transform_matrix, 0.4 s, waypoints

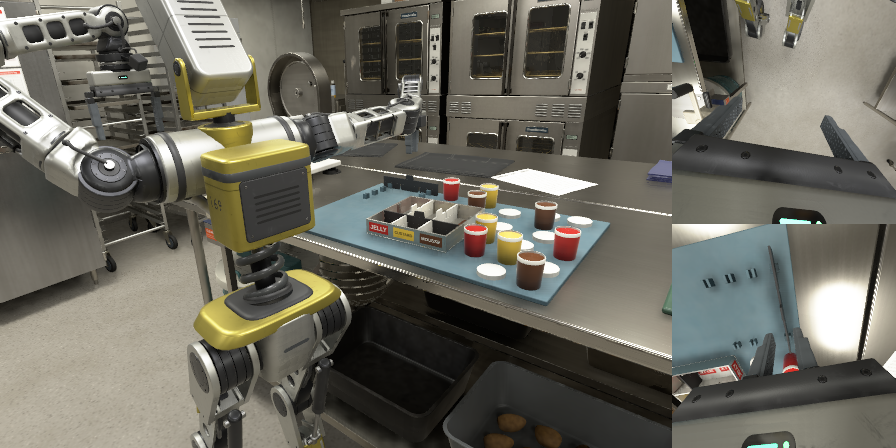R 221 -749 162, 0 0 -100, 18 -98 0, 26. L 256 114 347, 0 0 -100, 0 100 0, 110. Base. Camera -750 372 465, 73 -58 -36, -64 -77 -6
right matrix: 0.983 0.182 -0.004 0.221 0.182 -0.983 -0.002 -0.749 -0.004 0.001 -1.000 0.162; gripper: 0.026
left matrix: -1.000 -0.002 0.001 0.256 -0.002 1.000 -0.002 0.114 -0.001 -0.002 -1.000 0.347; gripper: 0.110
base: 0.000 0.000 0.000

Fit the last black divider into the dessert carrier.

right matrix: 0.990 0.141 -0.001 0.227 0.141 -0.990 0.004 -0.745 0.000 -0.004 -1.000 0.050
